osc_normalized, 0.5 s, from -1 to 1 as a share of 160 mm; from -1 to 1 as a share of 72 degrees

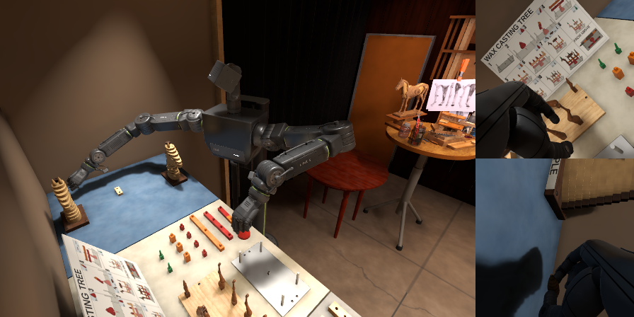R 556 -663 39, 34 -62 -71, 87 49 0, 4, tips 15 26 91, 15 49 92, 6 36 57, -9 35 50, -18 34 45. L 501 299 203, 0 0 -100, -92 38 0, 15, tips 13 -20 104, 12 -59 105, 5 -36 62, -8 -34 55, -18 -33 50. Base. Camera 985 579 789, -74 -45 -51, -51 86 -2

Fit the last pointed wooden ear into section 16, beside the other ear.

[0.004, 0.045, 0.183, 0.028, 0.012, -0.048, 1.00, 0.000, 0.000, 0.000, 0.000, 0.000, 0.000, 0.000, 0.000, 0.000, 0.000, 0.000, 0.000, 0.000, 0.000, 0.000, 0.000, 0.000, 0.000, 0.000, 0.000, 0.000, 0.63, 0.000, 0.000, 0.000, 0.000, 0.000, 0.000, 0.000, 0.000, 0.000, 0.000, 0.000, 0.000, 0.000, 0.000, 0.000, 0.000, 0.000, 0.000]
